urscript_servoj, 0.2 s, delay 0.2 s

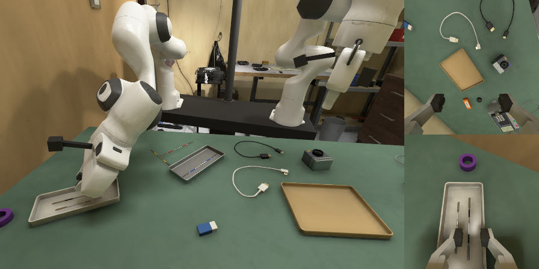R joints 10 58 8 68 -63 52 -76, 856 -237 51, 44 -53 -73, -78 -63 0, 26. L joints 12 5 -10 116 10 57 66, 640 320 252, 5 -12 -99, -93 36 -9, 80. Camera 1141 134 396, -85 -20 -49, -25 97 3
servoj([0.1675, 1.0067, 0.1406, 1.1927, -1.1070, 0.9070, -1.3206]) # right
rq_move(174) # right
servoj([0.2104, 0.0915, -0.1772, 2.0189, 0.1669, 0.9885, 1.1471]) # left
rq_move(0) # left

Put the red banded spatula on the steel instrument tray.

servoj([0.1877, 0.7689, 0.1766, 1.5756, -1.2134, 0.8426, -1.1674]) # right
rq_move(173) # right
